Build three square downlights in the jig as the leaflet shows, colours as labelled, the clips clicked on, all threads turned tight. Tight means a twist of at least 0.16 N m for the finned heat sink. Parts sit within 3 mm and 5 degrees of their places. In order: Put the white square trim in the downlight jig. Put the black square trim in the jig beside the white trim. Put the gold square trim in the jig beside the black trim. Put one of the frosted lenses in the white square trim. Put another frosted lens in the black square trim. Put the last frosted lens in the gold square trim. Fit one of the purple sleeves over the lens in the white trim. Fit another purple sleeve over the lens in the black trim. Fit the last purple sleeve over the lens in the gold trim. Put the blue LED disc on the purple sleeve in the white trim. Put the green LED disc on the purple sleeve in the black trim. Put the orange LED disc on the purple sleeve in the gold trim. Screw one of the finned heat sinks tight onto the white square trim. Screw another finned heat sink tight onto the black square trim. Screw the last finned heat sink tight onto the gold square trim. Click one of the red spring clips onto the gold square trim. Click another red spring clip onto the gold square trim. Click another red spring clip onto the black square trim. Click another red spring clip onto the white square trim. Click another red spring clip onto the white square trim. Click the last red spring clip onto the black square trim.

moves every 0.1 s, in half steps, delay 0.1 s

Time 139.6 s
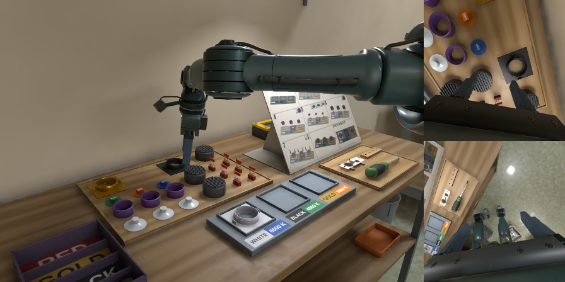C521 R678534458500600500600500491110e744491423 L481593468489599499493500600070e508521398

L454524564499500498500
L470532539
L487534516502502499500
L496522501
L499508498501500502500
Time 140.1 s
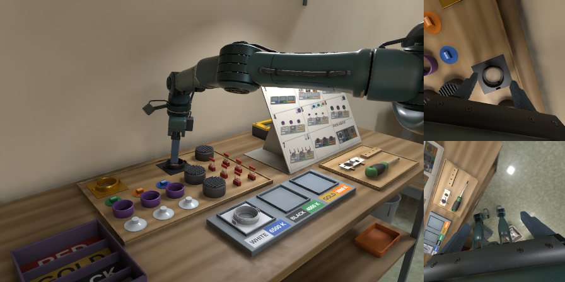C521 R678534458500600500600500491110e744491423 L474599478491600499494500600070e514524414

hold
hold
hold
hold
L500510497
L502520496500500500494
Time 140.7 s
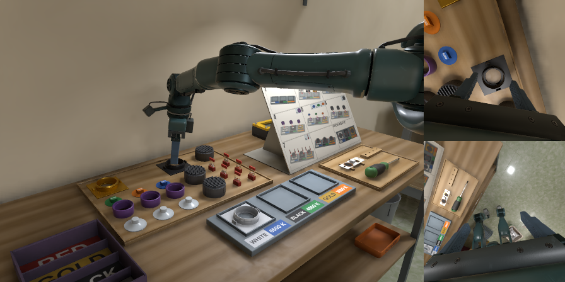C521 R679534458500600499600500491110e744491423 L474600477490599499494500600070e514524414

L500526497
L500528500
L500518500
hold
hold
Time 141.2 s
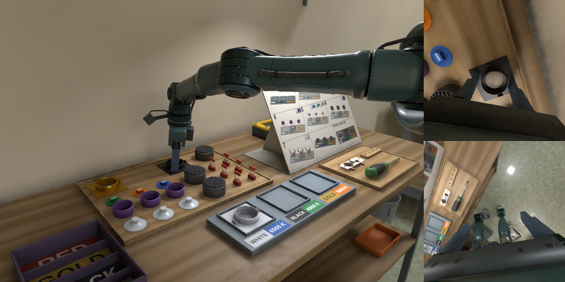C521 R678534458500600499600500491110e744491423 L474606477490599499494500600064e514526415

L500500500500500500488
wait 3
L500500500500500500495
hold
hold
L500480500
L503456500
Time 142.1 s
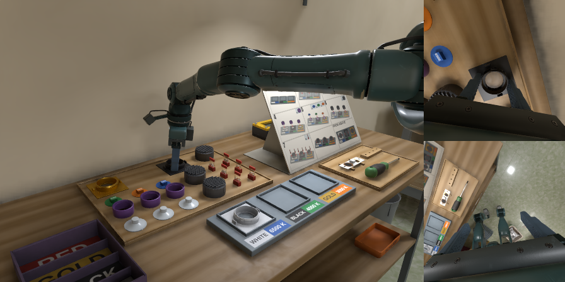C521 R678534458500600499600500491110e744491423 L475605477490599499494500600056e514525415

L515436490
L531430478
L556450461
L579478445
L588494438499498498500
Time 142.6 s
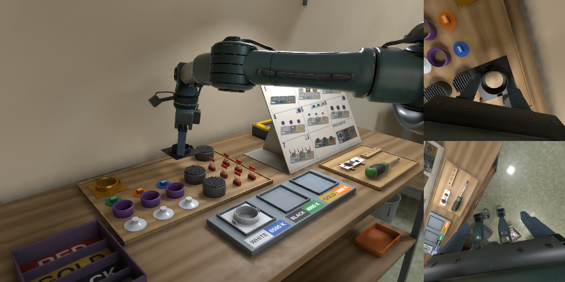C521 R679534458500600499600500491110e744491423 L484591471489599500494500600056e508521397

L591500438
L591502438
Re498500501 L593502437e497514438
L593502437499498498500
L591502438
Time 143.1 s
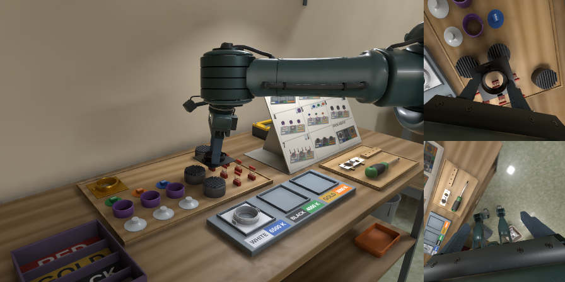C521 R678534458500600499600500491110e744491424 L508590454489599500493500600056e506524379

L590502436
L592502435
L593504437500498497500e505504471
L590508439e504508476
L581522444
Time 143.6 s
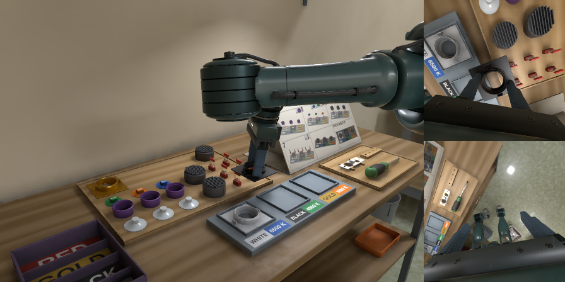C521 R679534458500600499600500491110e744491424 L533591437489599500491499600056e507525369

L567536452498498497500
L542542472
L518538488
L505522496
hold
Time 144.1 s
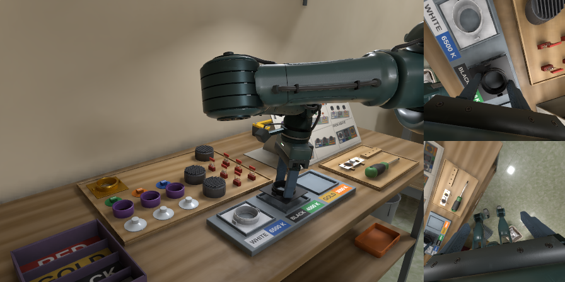C521 R678534458500600499600500491110e744491424 L545600429490600499490500600056e507524372

hold
L500504503
L500510503498498501500
L500514500
L500512500
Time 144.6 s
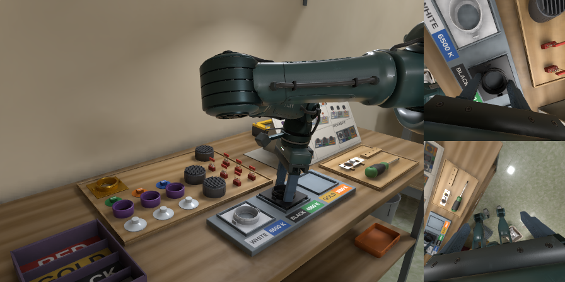C521 R678534458500600499600500491110e744491423 L545602429490599498490501599056e506523374

L500510500
hold
L500502500
hold
hold
L500500500500500500510
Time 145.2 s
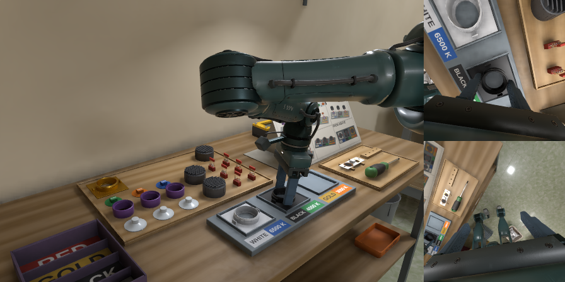C521 R679534458500600499600500491110e744491423 L545604429490599498490501599056e506523375

L500500500500500500507
hold
hold
hold
hold
L500480500
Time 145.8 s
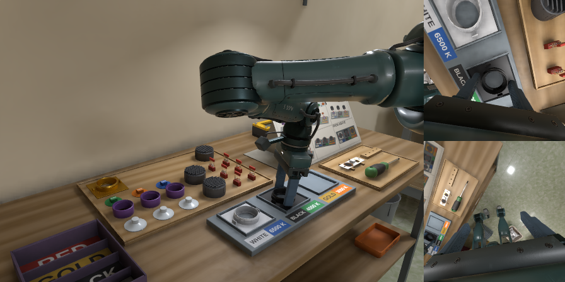C521 R678534458500600499600500491110e744491424 L545604429490599498490501599063e506523375

L494460499501496502507
L467450503502472506500e504510463
L435454508503444510500e506516462
L412470514506432511500
L397488515507430512500
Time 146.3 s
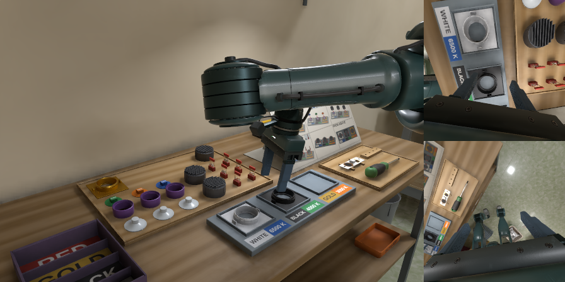C521 R678534458500600499600500491110e744491424 L532593430485599497457496590070e507525366

L392496514509430511500
L393500513511432511500e504510486
L394500515513432513500
L394500515514432512500
L393500516516432510500
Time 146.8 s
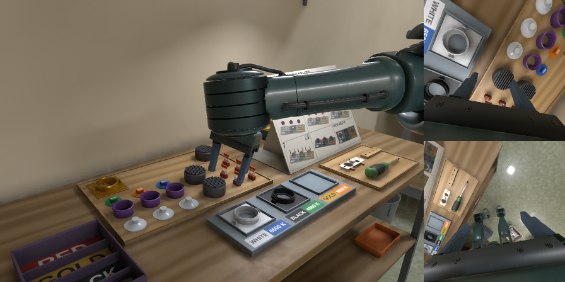C521 R679534458500600500600500491110e744491423 L504592434478597495412483544070e508526363

L393500516519432511500e499508511
L394498518520434509500e498512514
L396498516520434509500e496504521
L394500518523434510500e496500524
L394500518525434509500e495498529
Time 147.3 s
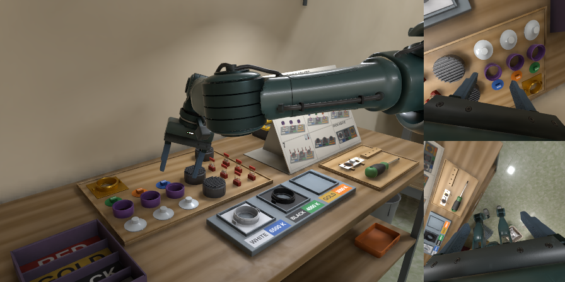C521 R679534458500600499600500491110e744491423 L475592438473596497406473479070e507528368

L394500518526436507500e496500534
L395500519527436509500e495498542
L394500520530436509500
L395504519529438508500
L404514517531438506500
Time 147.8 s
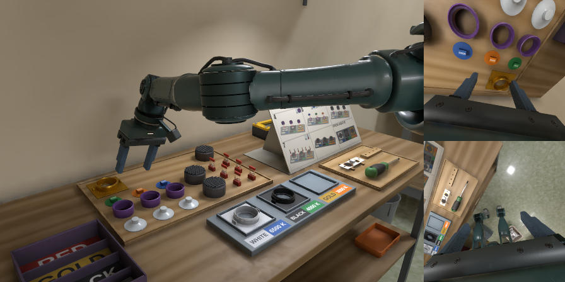C521 R679534458500600500600500491110e744491423 L446593443467595503439481423070e506526381

L416522516533440507500
L440528512529450508500
L469528509523462507500
L489520506514478504500
hold
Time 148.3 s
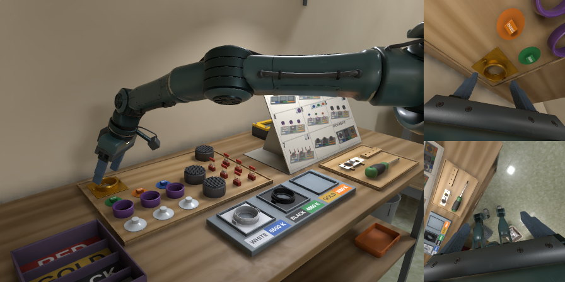C521 R678534458500600500600500491110e744491423 L432599445460591509477500403070e507523393

hold
hold
L500510500
L497522500500502497494
L497528500
L498528501500500500500
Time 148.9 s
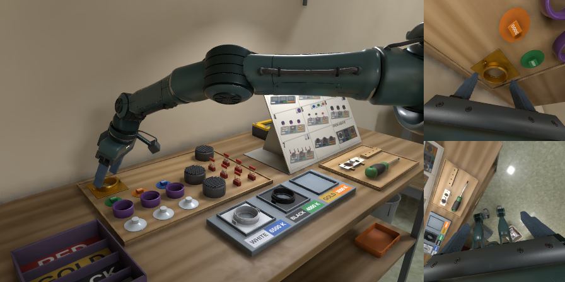C521 R678534458500600500600500491110e744491423 L432602445461592510476500403064e508523397

L500518500
hold
hold
L500500500500500500488
hold
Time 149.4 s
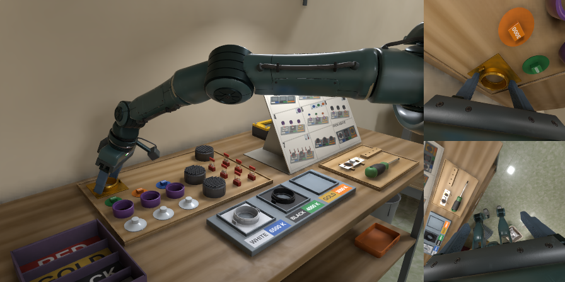C521 R678534458500600499600500491110e744491423 L432605445461591510477500403063e508524398

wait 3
L500500500500500500495
hold
hold
L501480502
L506458501
L526444500e488496433
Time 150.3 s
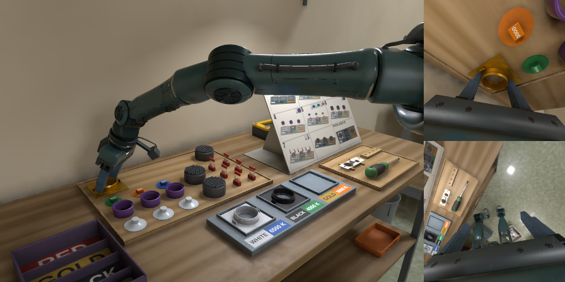C521 R678534458500600499600500491110e744491423 L432602445461591509477500403057e507523395

Re499496498 L547436501e491496421
L571450503e493498424
L597464503
L609480506
L613498505
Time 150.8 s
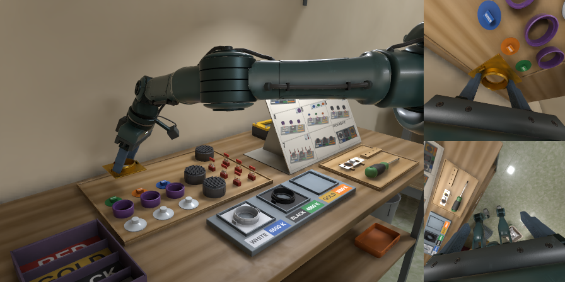C521 R679534458500600499600500491110e744490423 L450590446460591509477500403057e506522375

L613504505e504502469
L613504505500498497500e503504478
L615504503e502500486
L614506502e501498494
L614506502e499500506
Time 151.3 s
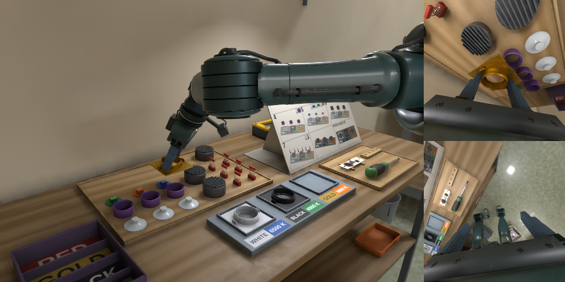C521 R678534458500600499600500491110e744490423 L480590447460591510478500402057e507522369

L615504503e498500514
L615502503e497500525
L612502503e497500538
L612504503e496500547
L612502503499498498500
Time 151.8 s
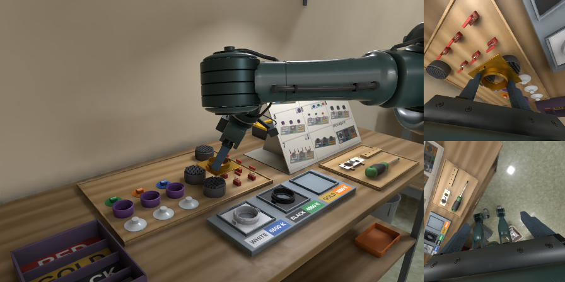C521 R679534458500600499600500491110e744490423 L511590448460591509478500402057e506522376

L612502503
L612500503
L611500502
L611502502
L609504503499498498500e528500610
